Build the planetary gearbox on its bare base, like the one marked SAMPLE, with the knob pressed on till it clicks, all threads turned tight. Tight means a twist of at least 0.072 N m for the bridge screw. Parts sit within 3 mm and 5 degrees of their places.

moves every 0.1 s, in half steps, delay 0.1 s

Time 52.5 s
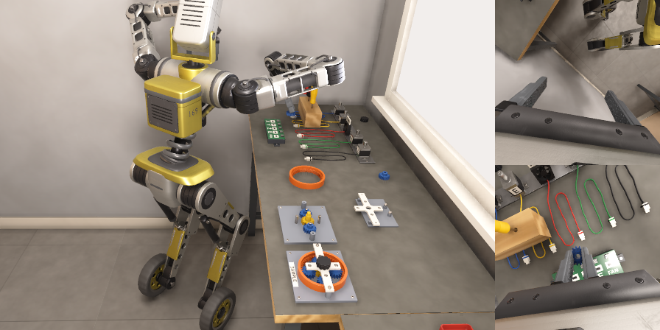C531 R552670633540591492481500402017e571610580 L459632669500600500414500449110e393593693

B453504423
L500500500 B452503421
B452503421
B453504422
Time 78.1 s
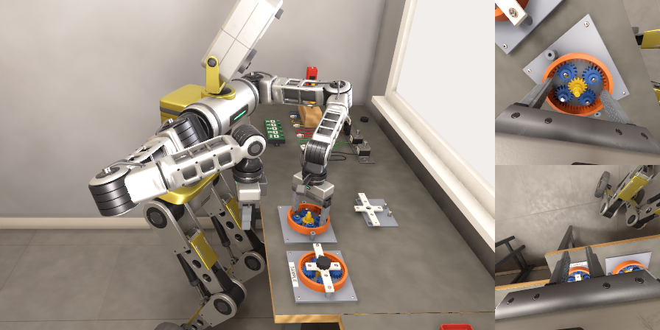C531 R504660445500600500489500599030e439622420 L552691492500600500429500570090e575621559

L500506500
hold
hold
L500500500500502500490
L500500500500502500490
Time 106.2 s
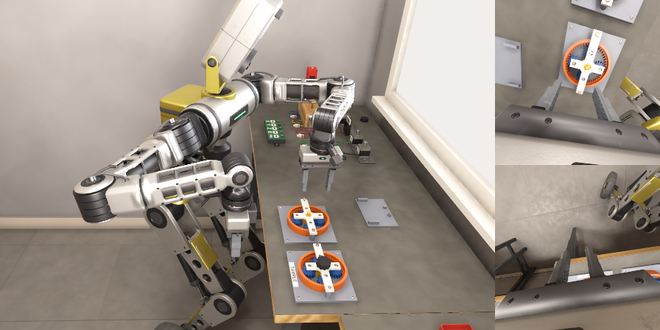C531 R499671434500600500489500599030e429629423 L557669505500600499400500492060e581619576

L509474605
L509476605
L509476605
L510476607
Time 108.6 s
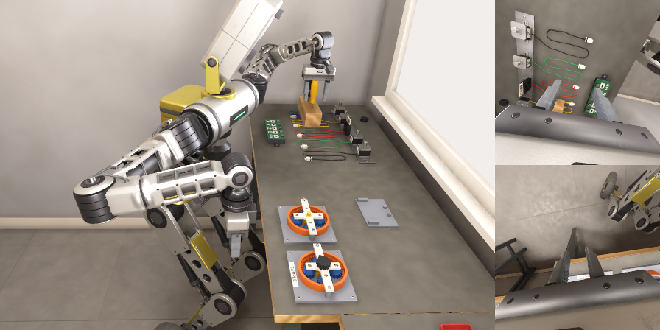C531 R499671434500600500489500599030e429630423 L568645620499600499400499493060e517619664

L512484607e426446494
L511482605e442444487
L511484605e455440482
L511486605e471442479
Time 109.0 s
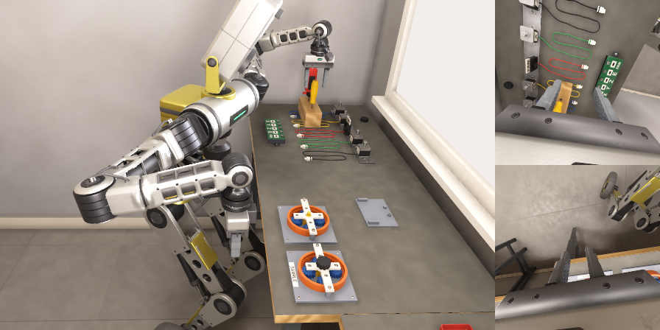C531 R499671434500600500489500599030e429630423 L571641644500600500400500493060e504606662

L511486605e492464486
L512486607500502500500e507472490
L514488606e521478492
L513490604e532484495
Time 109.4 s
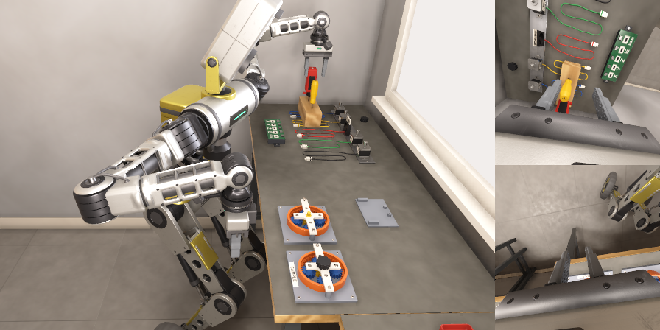C531 R499671434500600500489500599030e429630423 L573637668500600500400500494060e504598659

L513492604e542486494
L513494602e551496498
L511498588
L508506564
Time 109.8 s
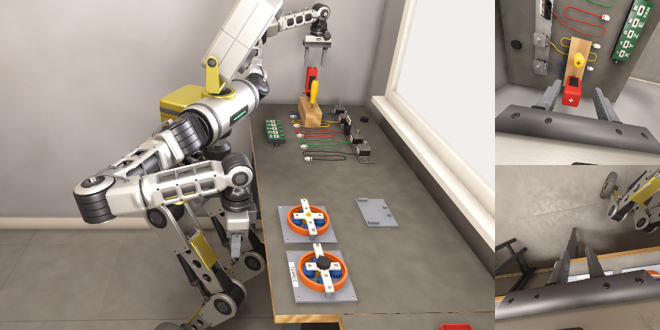C531 R499671434500600500489500599030e429630423 L575634691500600500400500494060e515597658

L507510538
L504508515
hold
hold
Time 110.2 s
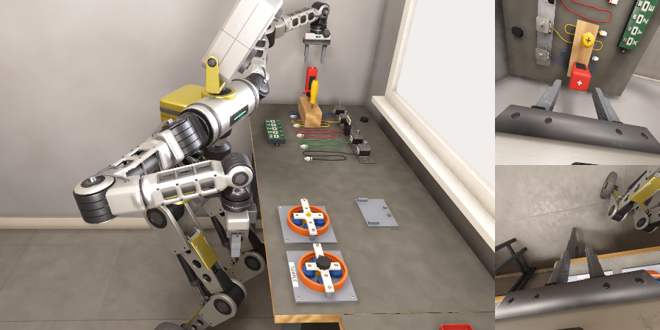C531 R499671434500600500489500599030e429630423 L576635698500600500400500494060e518599658

hold
hold
L499518498
L498536499
L497550497
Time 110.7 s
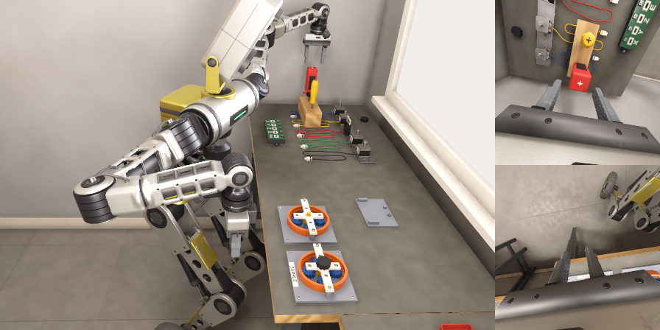C531 R499671434500600500489500599030e429630423 L576638697500600500400500494060e517600659

L497556497
L497558497
L499558498
L500552500
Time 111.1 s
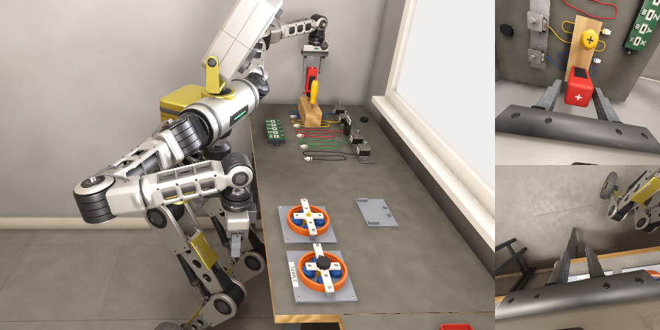C531 R499671434500600500489500599030e429630423 L575651697500600500400500494060e513604661

L500542500
L500530500
L500520500
hold
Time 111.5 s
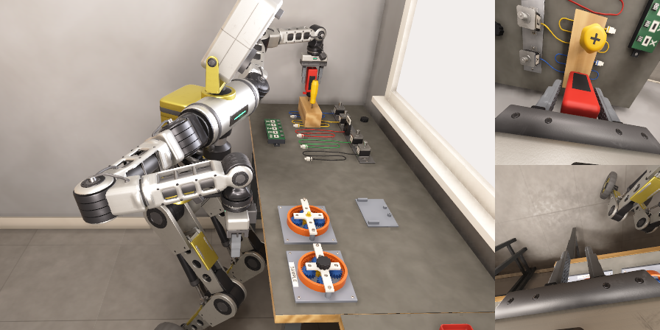C531 R499671434500600500489500599030e429630423 L575659697500600500400500494060e512606662

L500502500
L500500500500500500460
L500500500500500500460
L500500500500500500460
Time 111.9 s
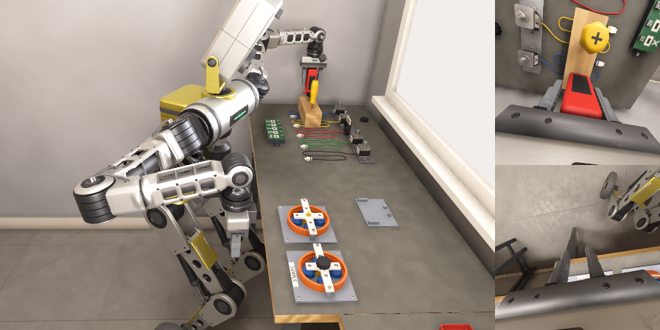C531 R499671434500600500489500599030e429630423 L575660697500600500400500494042e512606662

L500500500500500500490
L500500500500500500490
L500500500500500500490
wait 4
L500478500
L500450500
L500420500
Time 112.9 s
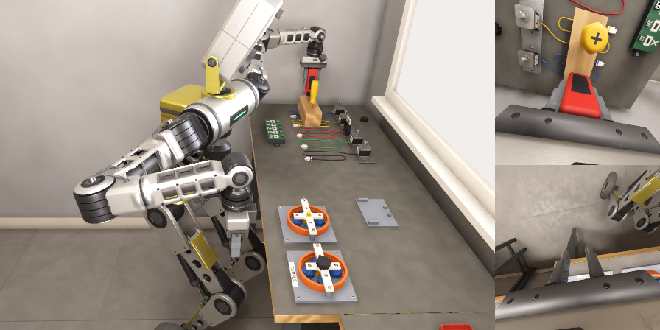C531 R499671434500600500489500599030e429630423 L575657697500600500400500494042e513604661

L498400499
L488398493
L476406482
L463426457e457452479
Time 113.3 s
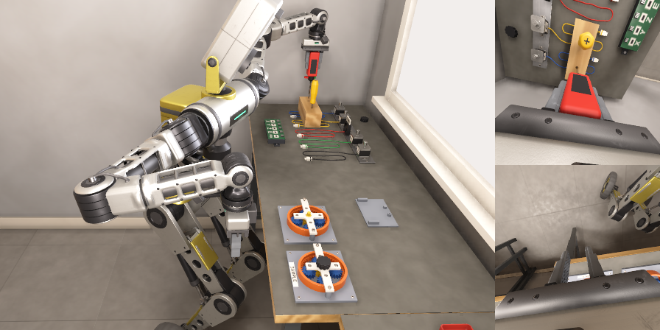C531 R499671434500600500489500599030e429630423 L574636696500600500400500494042e514597658

L455452430e429458479
L463476409500502500500e429474483
L477494396e441494490
L488504391e457502494
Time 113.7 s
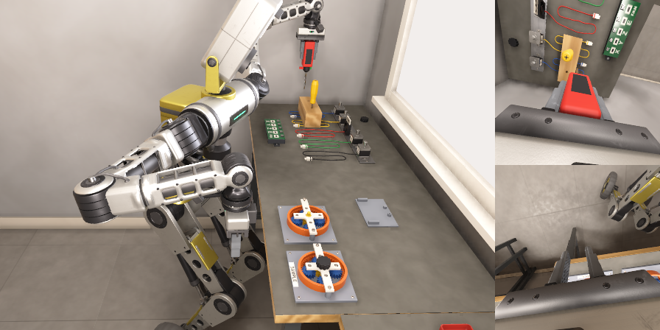C531 R499671434500600500489500599030e429630423 L566627679500600501400500495042e499591654

L496508391e471498494
L502512389e485490492
L506514390498502501500e498498499
L510514389e512504505
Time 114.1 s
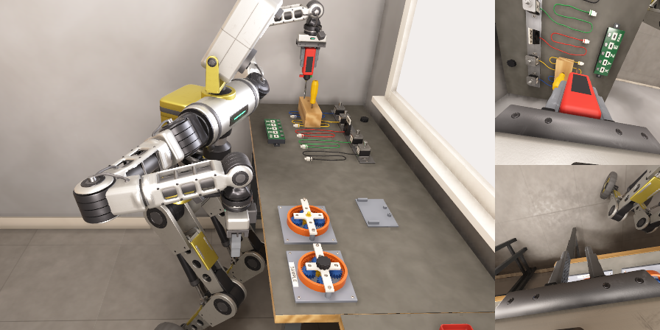C531 R499671434500600500489500599030e429630423 L565629655500600501400500496042e495590653

L514514390e527514513
L514514390e537510512
L515514392e542494502
L517514391e548480493
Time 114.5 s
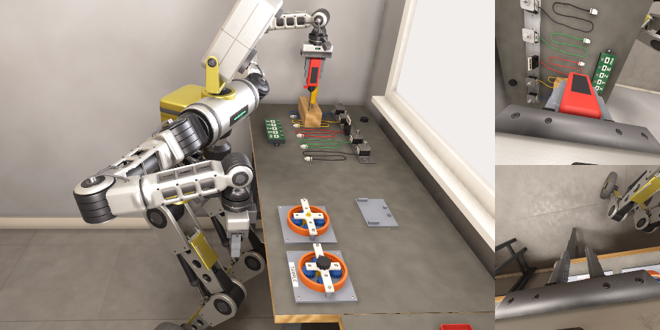C531 R499671434500600500489500599030e429630423 L568632631499600501400499496042e502590654

L517516391e555476488
L516516389498502499500e562474482
L516514389e567468472
L517514391e568462462
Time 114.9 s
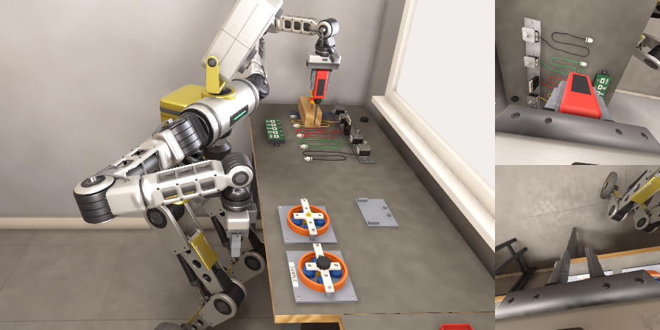C531 R499671434500600500489500599030e429630423 L571636608500600501400500497042e516583650

L517514391e575468458
L516512389e580476454
L516512389e583484449
L514514390e586490444
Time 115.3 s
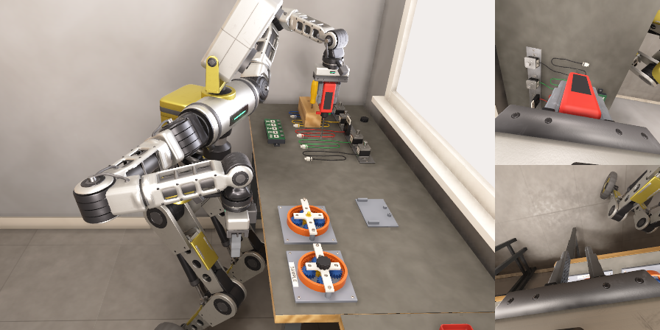C531 R499671434500600500489500599030e429630423 L574639584500600501400500498042e533577638

L514514390e584496438
L512514390e580500429
L512514390e574504425
L510514395e570512426
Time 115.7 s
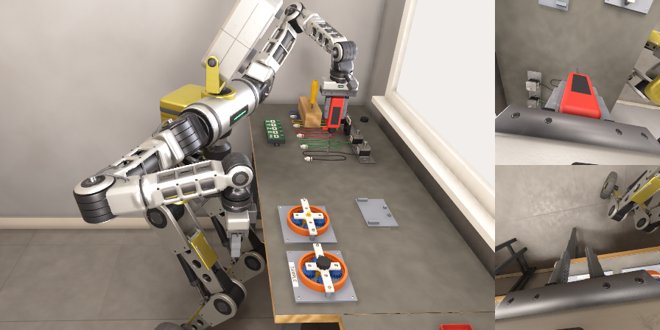C531 R499671434500600500489500599030e429630423 L577643560499600501400499498042e551576622

L507516402496500499500e565520429
L506516426e549522446
L503514453e534522465
L502506479e516514485
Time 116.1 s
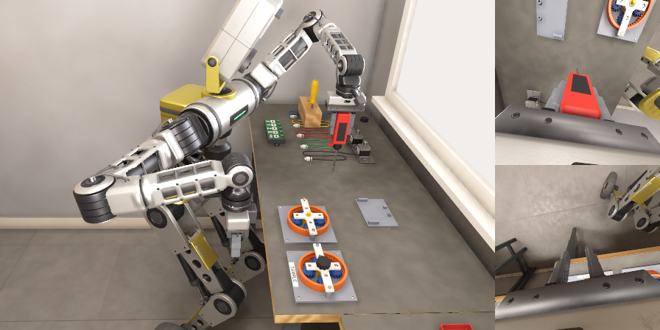C531 R499671434500600500489500599030e429630423 L578647541500600501400500498042e562580610

L502500493
hold
hold
B499500499
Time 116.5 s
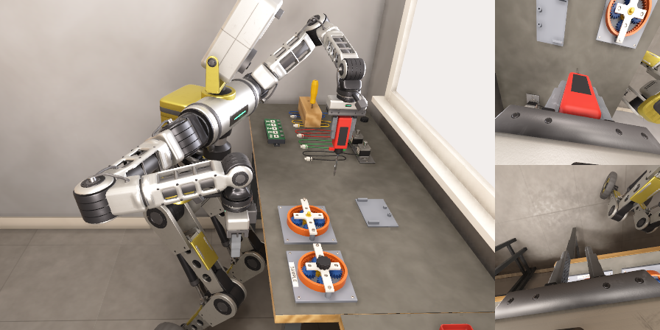C531 R499671434500600500489500599030e429630423 L578647540500600500400500498042e563581609

B490500489
B476501472
B462501456
R494500502 L496494499 B455502448
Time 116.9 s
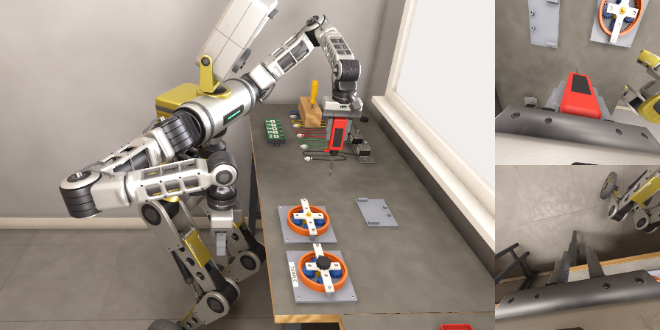C531 R482671437499600500497500600030e411630432 L569648536499600500400500505042e559581607

R496500499 L498496499500502500500 B457502451
B468501464
L502500501500500500500 B485500483
R506500498
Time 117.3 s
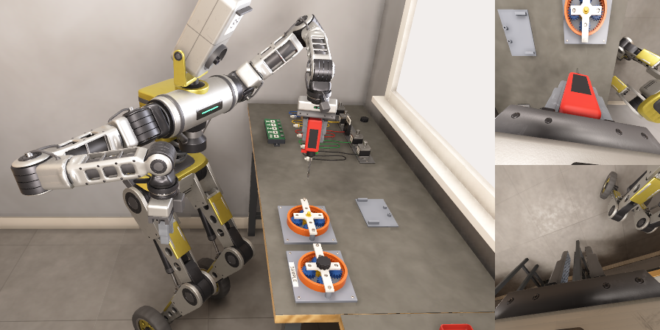C531 R456671444500600500508500600030e385630447 L554647532500600500402500517042e552581604

hold
hold
hold
L500498500
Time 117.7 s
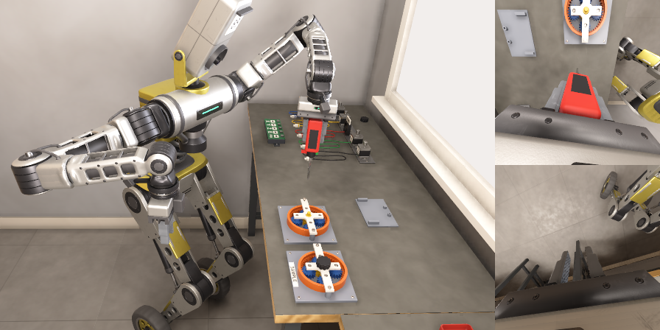C531 R457671443500600500508500600030e387630446 L555647532500600500401500517042e553581604

hold
hold
L480494497e504504499
L459492495e505506496
L438492493e507506490
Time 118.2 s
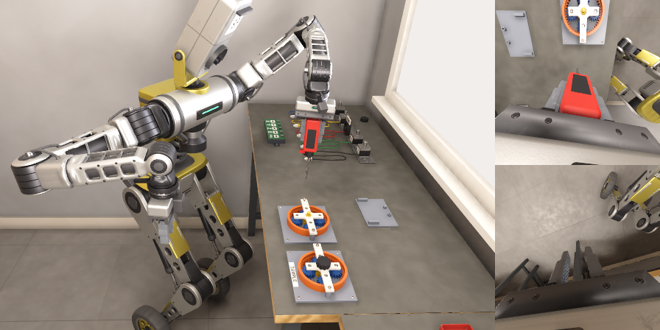C531 R457671443500600500508500600030e387630446 L551647531500600500401500517042e553581603

L427492492e510508483
L441500492e510512483
L463508494e506508486
L482506497
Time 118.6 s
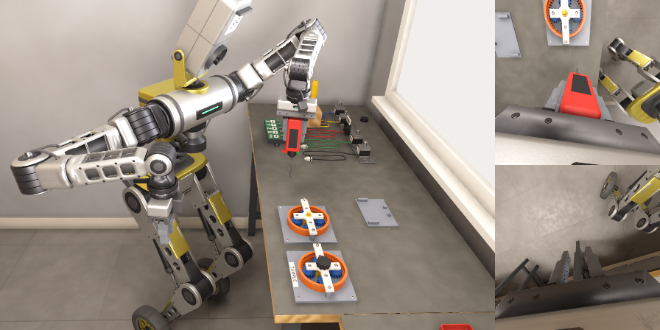C531 R457671443500600500508500600030e387630446 L538647530500600500401500517042e555583600

hold
hold
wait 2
B502500500
B510500500
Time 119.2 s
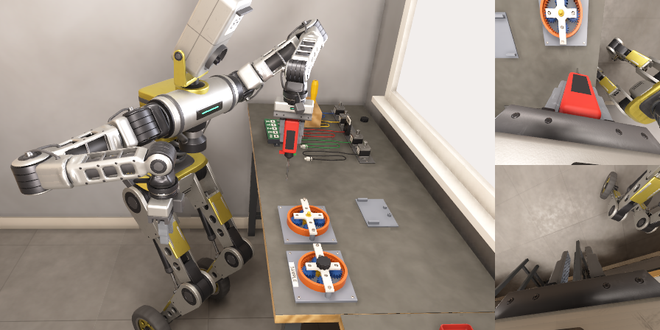C531 R457671443500600500508500600030e387630446 L538647530500600500401500517042e555583599

B524500500
B535500500
B536500501
B526500501
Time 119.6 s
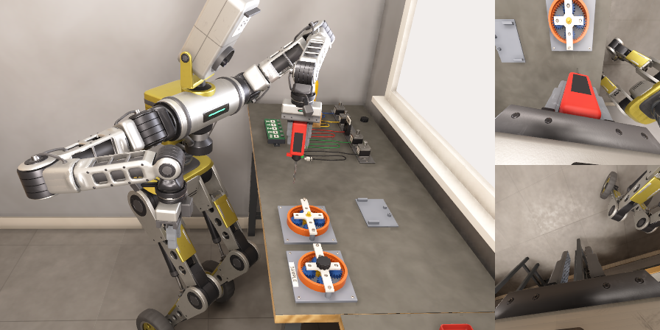C531 R466671436500600500508500600030e397630438 L547647523500600500401500517042e566583592

hold
hold
hold
hold
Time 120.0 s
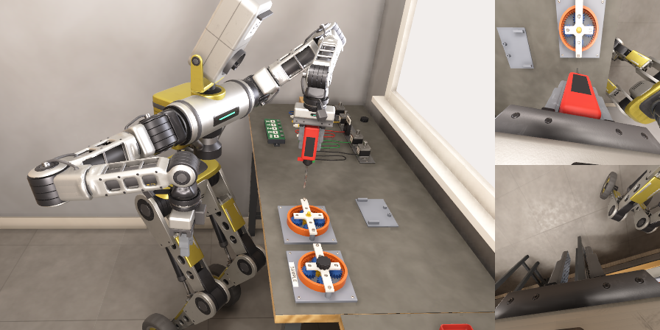C531 R470671434500600500507500600030e399630436 L550647521500600500401500517042e568583590

hold
hold
L500486500
L500474500
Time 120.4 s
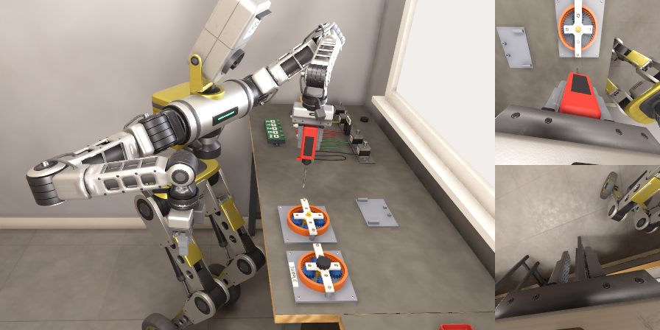C531 R470671434500600500507500600030e399630436 L550647521500600500401500517042e567583590

L500472500
L498476501
L500486500
hold
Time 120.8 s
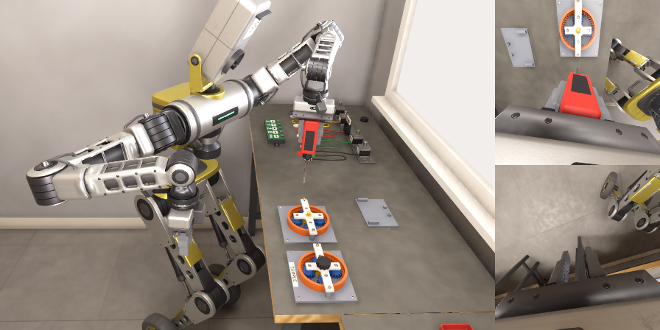C531 R470671434500600500507500600030e399630436 L550642520500600500401500517042e566581591

hold
B500500501
B501500511
B504500528
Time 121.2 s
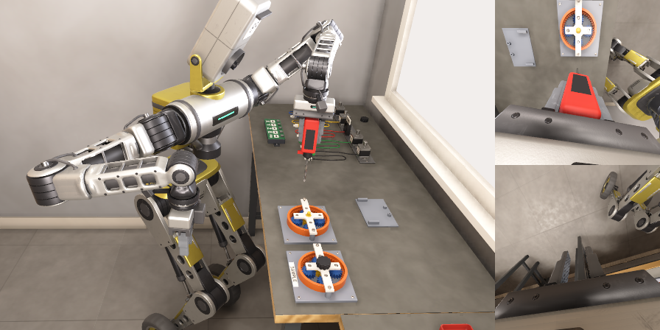C531 R471671434500600500506500600030e401630435 L551642521500600500401500516042e566581592

R502500501 L501498502 B507500544
B508500550
R502500499 B507500545
B504501531
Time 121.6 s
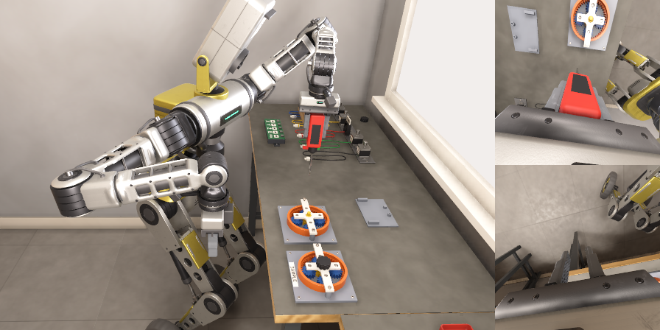C531 R490671434500600500492500600030e420629426 L556642532500600500400500502042e561581604

R498500501 B500501512
R496500501 B492500501
B483499498
R496498499499500498500 B481500499
